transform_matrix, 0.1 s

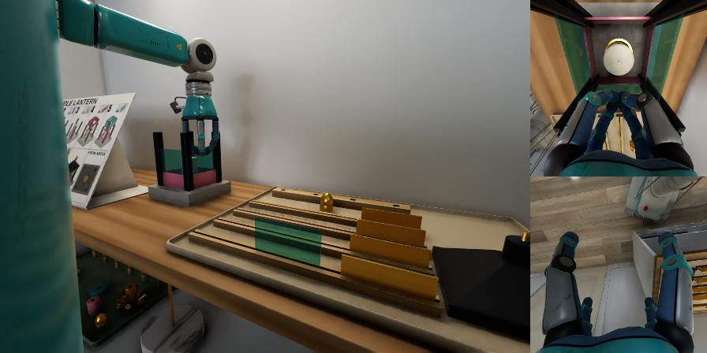R 354 -246 1051, 0 0 -100, 50 86 0, 126, tips 0 -73 123, 72 0 123, 0 72 123, -72 0 123. L 383 630 923, 0 0 -100, 42 91 0, 2, tips 0 8 123, 8 0 122, 0 -8 123, -8 0 123. Base. Head 51 12. Camera 136 73 984, 61 76 -21, 78 -63 0
right matrix: -0.863 0.505 0.001 0.354 0.505 0.863 0.000 -0.246 -0.001 0.001 -1.000 1.051; gripper: 0.126; thumb: 0.000 -0.073 0.123; index: 0.072 0.000 0.123; middle: 0.000 0.072 0.123; ring: -0.072 0.000 0.123
left matrix: -0.907 0.422 0.001 0.383 0.422 0.907 0.002 0.630 0.000 0.002 -1.000 0.923; gripper: 0.002; thumb: 0.000 0.008 0.123; index: 0.008 0.000 0.122; middle: 0.000 -0.008 0.123; ring: -0.008 0.000 0.123
base: 0.000 0.000 0.000
head: 0.895 0.213

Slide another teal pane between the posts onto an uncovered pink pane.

left matrix: -0.907 0.422 0.003 0.383 0.422 0.907 0.001 0.630 -0.003 0.003 -1.000 0.924; gripper: 0.007; thumb: 0.000 0.011 0.123; index: 0.011 0.000 0.123; middle: 0.000 -0.011 0.124; ring: -0.011 0.000 0.123
